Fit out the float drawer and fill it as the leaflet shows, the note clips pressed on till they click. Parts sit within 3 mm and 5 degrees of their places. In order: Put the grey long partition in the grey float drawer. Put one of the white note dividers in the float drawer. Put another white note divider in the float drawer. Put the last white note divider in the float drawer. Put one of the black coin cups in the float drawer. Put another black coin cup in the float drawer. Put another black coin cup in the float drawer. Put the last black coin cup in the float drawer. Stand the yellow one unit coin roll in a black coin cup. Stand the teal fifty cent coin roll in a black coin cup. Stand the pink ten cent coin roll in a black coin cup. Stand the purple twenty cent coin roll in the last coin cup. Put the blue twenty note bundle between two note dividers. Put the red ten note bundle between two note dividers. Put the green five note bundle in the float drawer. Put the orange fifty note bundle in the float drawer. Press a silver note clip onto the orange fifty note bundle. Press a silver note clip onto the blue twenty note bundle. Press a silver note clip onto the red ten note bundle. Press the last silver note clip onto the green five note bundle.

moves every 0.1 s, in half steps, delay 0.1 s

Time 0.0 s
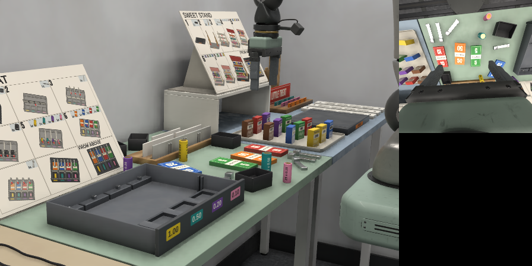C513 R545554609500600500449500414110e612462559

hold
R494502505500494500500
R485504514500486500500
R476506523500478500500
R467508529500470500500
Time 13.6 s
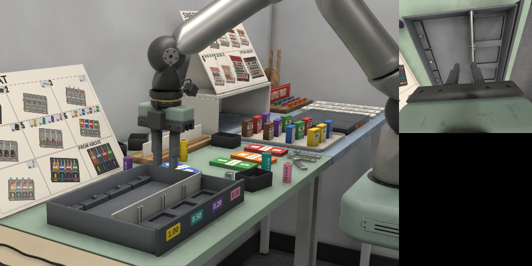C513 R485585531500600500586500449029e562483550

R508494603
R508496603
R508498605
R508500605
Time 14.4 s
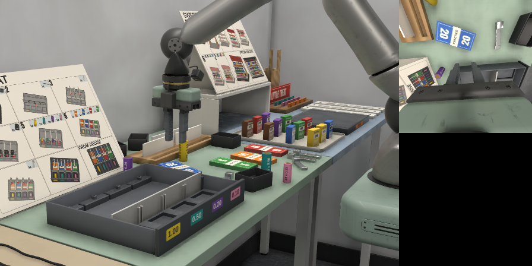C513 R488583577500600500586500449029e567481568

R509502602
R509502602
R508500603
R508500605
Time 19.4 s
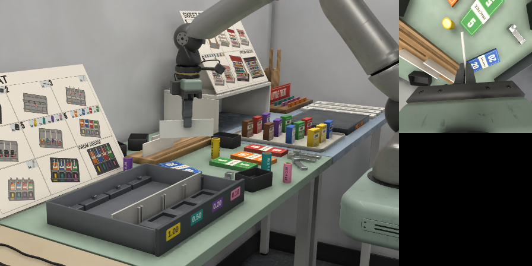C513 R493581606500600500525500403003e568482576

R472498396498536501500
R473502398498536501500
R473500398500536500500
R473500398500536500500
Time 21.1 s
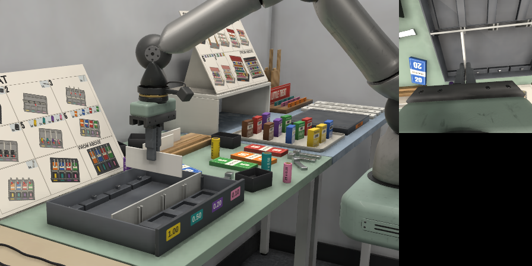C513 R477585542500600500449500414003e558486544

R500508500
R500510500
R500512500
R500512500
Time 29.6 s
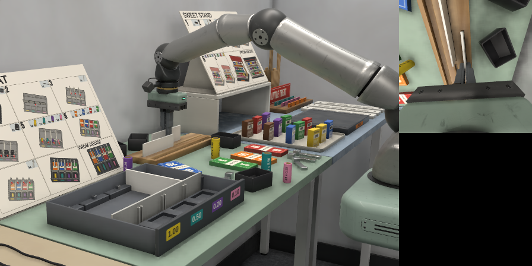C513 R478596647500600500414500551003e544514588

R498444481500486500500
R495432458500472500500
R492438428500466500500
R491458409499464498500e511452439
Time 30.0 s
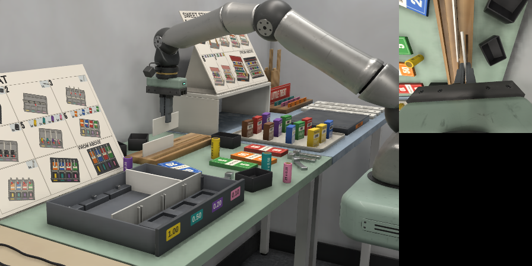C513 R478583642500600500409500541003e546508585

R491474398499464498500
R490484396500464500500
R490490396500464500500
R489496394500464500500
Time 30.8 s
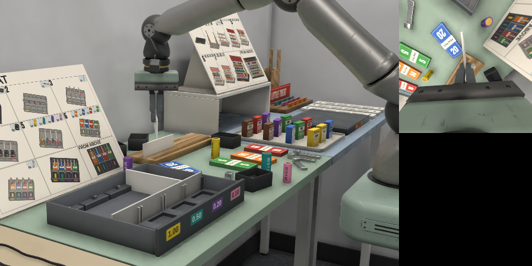C513 R474576597500600500401500485003e553491560

R489500394500464500500
R489500394500464500500
R489500394498464501500
R490500396500464500500
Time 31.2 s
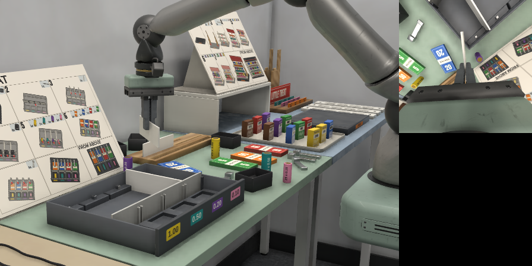C513 R471576573500600500409500458003e555489552

R489502394500464500500
R488504393499464498500
R490508396500466500500
R490514396498466501500
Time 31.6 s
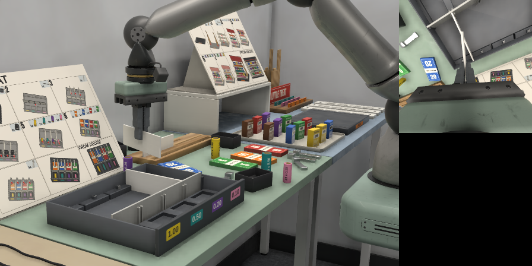C513 R469576549500600500425500434003e555490544

R490522405498466501500
R491532422500470500500
R493534450500478500500
R498528477500486500500
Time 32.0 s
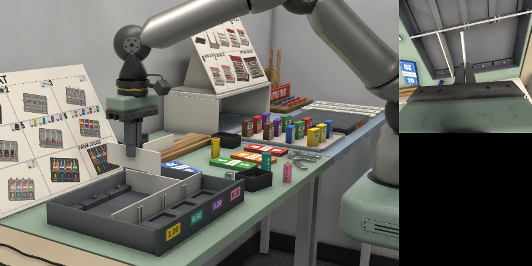C513 R467581528500600500444500417003e552494537

R499516494
hold
hold
hold
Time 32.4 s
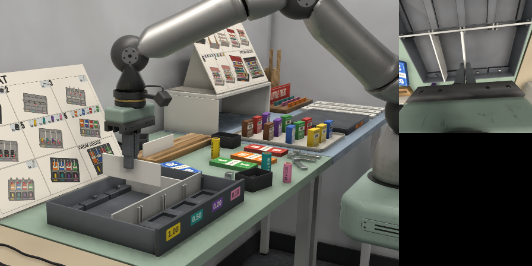C513 R466585525500600500449500414003e551495536

R502502499
R502508499
R500510500501498502500
R500512500
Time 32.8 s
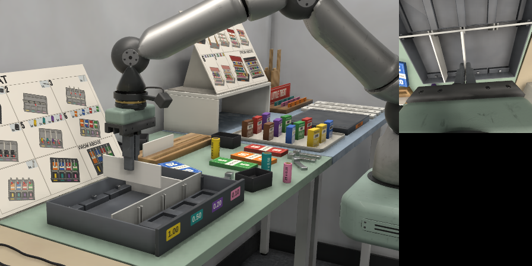C513 R467586525500600500449500414003e551495536

R500510500500500500500
R500512500
R500510500
R500510500
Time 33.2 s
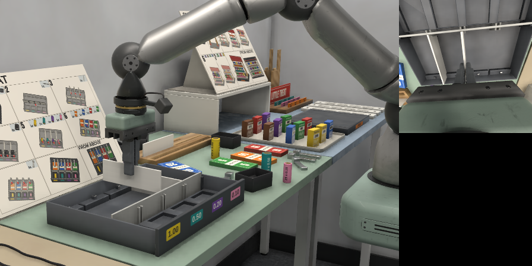C513 R466589525500600500449500414003e550496535

R500510500
R500512500
R500512500
R500510500
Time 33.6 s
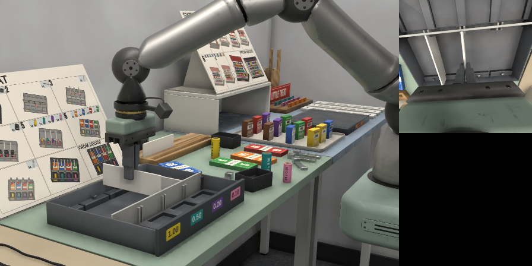C513 R466592525500600500449500414003e549497535

R500510500
R500512500
R500512500
R500510500
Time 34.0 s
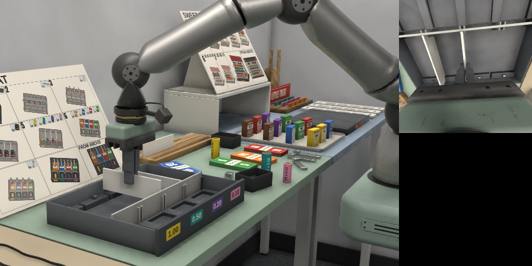C513 R466594525500600500449500414003e549498535

R500510500
R500512500
R500510500
R500510500
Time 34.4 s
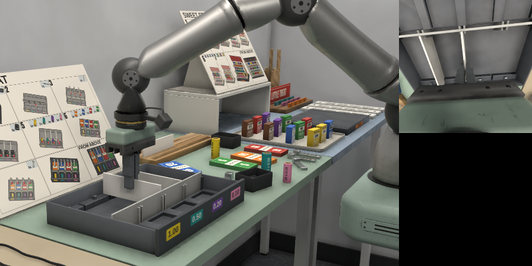C513 R466597525500600500449500414003e548499535

R500510500
R500512500
R500510500
hold
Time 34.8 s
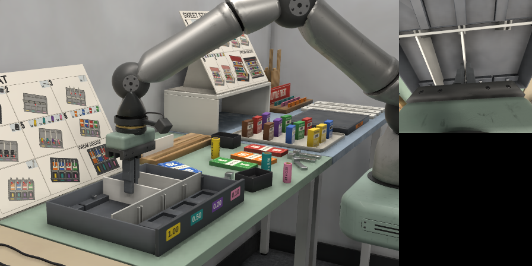C513 R466599525499600500449500414003e547500535

hold
R500502500500500500521
hold
hold
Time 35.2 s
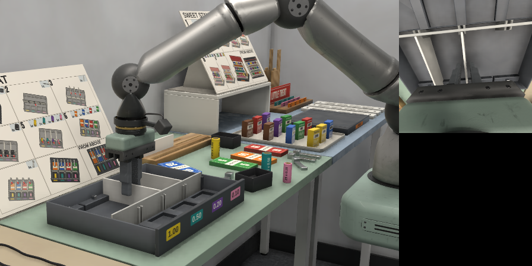C513 R466599525500600500449500414024e547500535

hold
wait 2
R500474500
R502450504500502500500
R503442521500514500500
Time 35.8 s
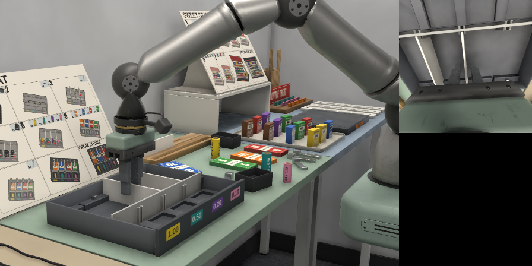C513 R466597525500600500449500414024e548499535

R502448541500528500500e519476507
R504460563500534500500
R507474574500534500500
R505484584500536500500
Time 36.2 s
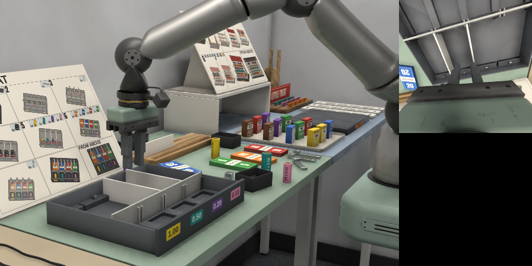C513 R467586533499600500435500424024e552494537

R508490585500536500500
R508494585500536500500
R507496583500536500500
R505498584500536500500
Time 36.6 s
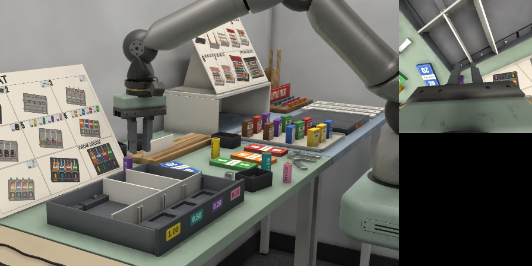C513 R469583552499600500416499445024e553491544

R505500584500536500500
R506500586499536498500
R508500585499536498496
R508500585500536500500
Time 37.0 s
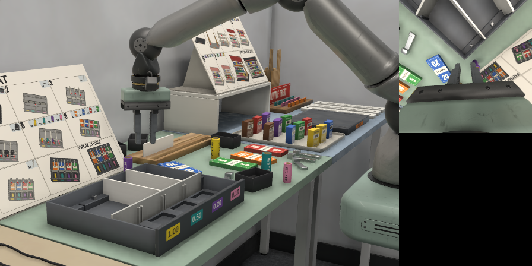C513 R470583571500600500404500471024e552492550

R507500583501536502500
R505502584502536499500
R505502584500536500500
R507502583500536500500
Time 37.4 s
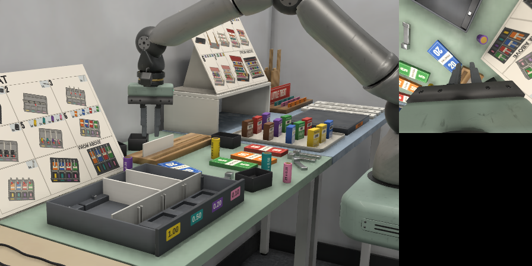C513 R471583590500600500400500499020e550494557

R508502585500536500500
R506506586500536500500
R507508583500534500500
R506510577500532500500
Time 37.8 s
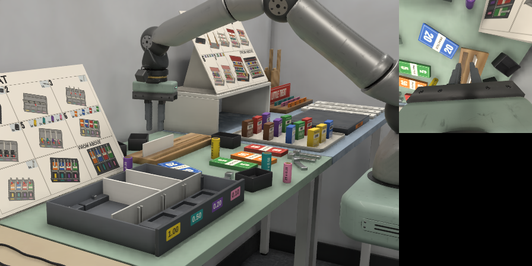C513 R473584610500600500404500527020e547498565

R506514568500530500500
R503516547500524500500
R502516528500514500500
R501512511501506502500
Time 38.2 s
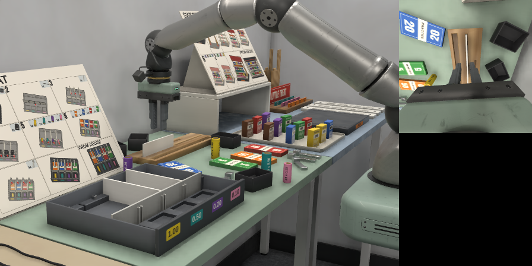C513 R474587624500600499412500548020e545504573

hold
hold
R500500500
R500502500
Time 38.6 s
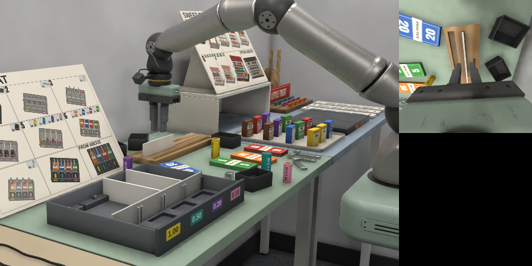C513 R474588626499600500414500550020e544505574

R500520500
R500540500
R500546500
R500538500
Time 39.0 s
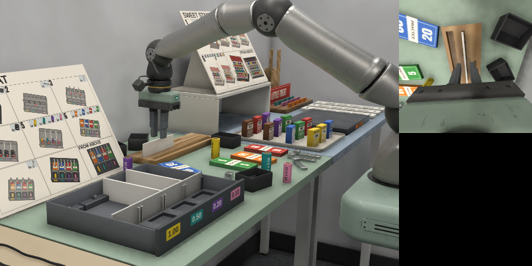C513 R474593626499600500414500550020e543506574

R500524500
R500510500
hold
R500502500
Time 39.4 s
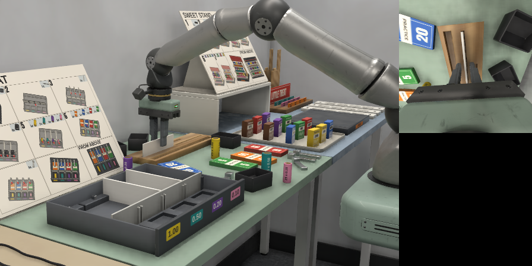C513 R474598626499600500414500550020e542508574

R500500500501500497480
hold
R500500500500500500500
hold
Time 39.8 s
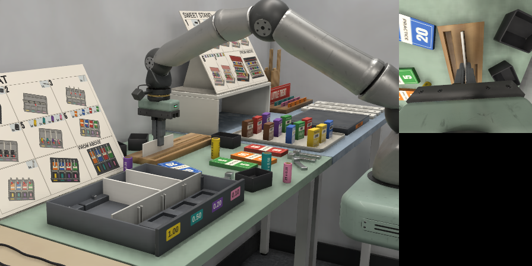C513 R474599626500600500414500550003e542509574

hold
hold
R500486500
R500472500
R500464500
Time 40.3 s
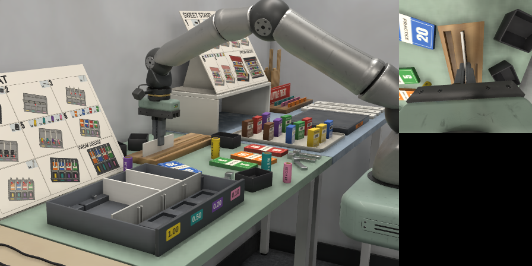C513 R474598626500600500414500550003e542508574

R498460496500498500500
R496452473500486500500
R493448448500474500500
R488458426500466500500e512470456
